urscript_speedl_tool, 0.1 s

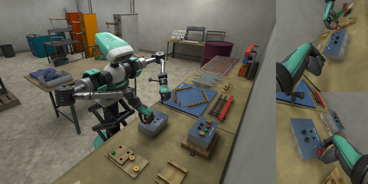R 39 608 737, -4 100 -1, 100 4 -2, 16, tips 15 30 124, 24 62 125, 6 61 126, -10 42 60, -21 41 55. L 177 611 948, 1 94 -35, -1 35 94, 0, tips 21 -43 80, 18 -45 123, 6 -44 75, -10 -40 66, -22 -39 60. Base. Camera 721, -1 48 88, 100 1 0

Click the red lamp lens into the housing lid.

speedl(in_tool([0.156, 0.190, -0.010, 0.02, 0.06, 0.04]), a=5) # right
rq_move(252) # right
set_thumb([0.000, 0.000, 0.000]) # right
set_index([0.005, -0.012, 0.006]) # right
set_middle([0.000, 0.000, 0.000]) # right
set_ring([0.000, 0.000, 0.000]) # right
set_little([0.000, 0.000, 0.000]) # right
speedl(in_tool([0.000, 0.000, 0.000, 0.00, 0.00, 0.00]), a=5) # left
rq_move(255) # left
set_thumb([0.000, 0.000, 0.000]) # left
set_index([0.000, 0.000, 0.000]) # left
set_middle([0.000, 0.000, 0.000]) # left
set_ring([0.000, 0.000, 0.000]) # left
set_little([0.000, 0.000, 0.000]) # left
set_base([0.000, 0.000, 0.00])
